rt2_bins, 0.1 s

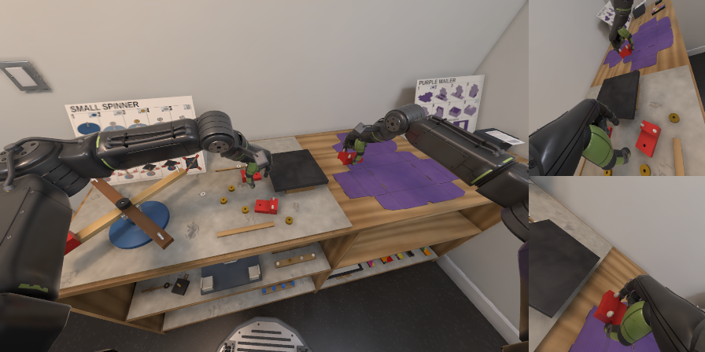R 641 -281 119, 0 1 -100, 97 26 0, 26, tips 14 19 124, 15 74 125, 6 45 63, -10 42 56, -22 41 51. L 483 38 146, 0 0 -100, -79 61 0, 28, tips 15 -17 124, 16 -75 125, 6 -43 73, -10 -40 65, -21 -39 59. Base. Head 3 44. Camera 106 4 518, 72 4 -69, 5 -100 0

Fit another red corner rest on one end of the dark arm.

0 128 128 128 128 128 128 228 128 128 128 128 128 128 128 128 128 128 128 128 128 128 128 126 124 119 128 128 155 154 128 128 128 128 128 128 128 128 128 128 128 128 128 128 128 128 128 128 128 128
